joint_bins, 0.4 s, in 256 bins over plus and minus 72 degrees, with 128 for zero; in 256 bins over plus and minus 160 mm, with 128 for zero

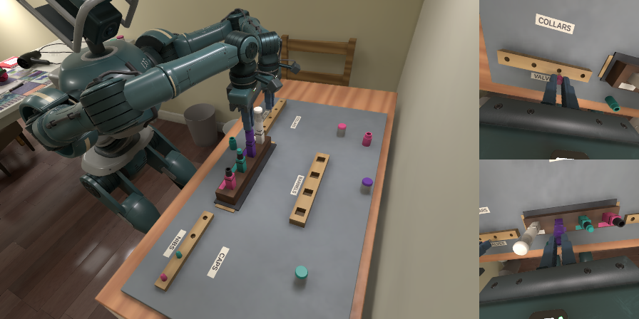R joints 113 5 -99 76 -66 90 63, 460 35 165, -1 0 -100, 10 -100 0, 10. L joints 100 58 -93 109 97 -94 -129, 431 260 88, 0 0 -100, 0 -100 0, 10. Torso joints 291. Base. Camera 752 -512 604, -39 63 -67, 89 43 -11

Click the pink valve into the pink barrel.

127 128 128 129 128 127 128 0 129 128 127 128 128 128 128 1 128 128 128 128
